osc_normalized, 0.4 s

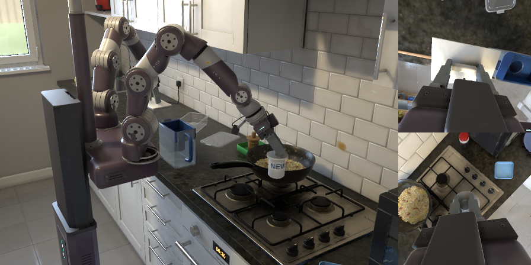R 427 -474 298, 46 -37 -81, -62 -79 1, 21. L 404 426 257, 24 1 -97, 2 -100 -1, 59. Base. Camera -421 -1369 803, 49 80 -35, 85 -52 0

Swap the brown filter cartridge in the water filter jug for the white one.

[0.018, 0.607, 0.024, 0.007, 0.010, 0.296, 1.00, 0.001, 0.002, -0.001, 0.000, 0.000, 0.000, -0.05, 0.000, 0.000, 0.000]
